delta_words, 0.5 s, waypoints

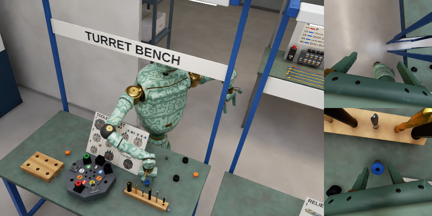R 8 1466 1075, -1 100 -1, -100 -1 6, 51. L 557 1181 1514, 25 94 -21, -67 1 -74, 110. Base. Camera 1511, 4 63 78, 100 -7 0

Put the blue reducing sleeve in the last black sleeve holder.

R up 1 cw 1 close 51 L right 1 tipaway 0 B500500500
